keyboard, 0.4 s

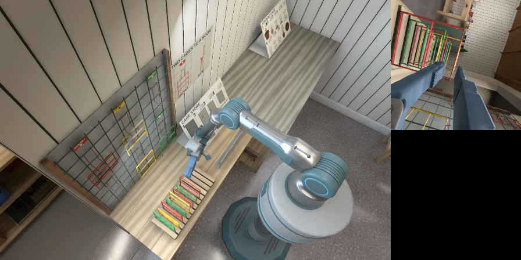R -15 1251 456, -36 10 -93, -6 -99 -8, 24. Base. Camera 1467, 2 87 50, 100 -2 0

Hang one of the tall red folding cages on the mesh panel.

> a17 f4 s24 x24
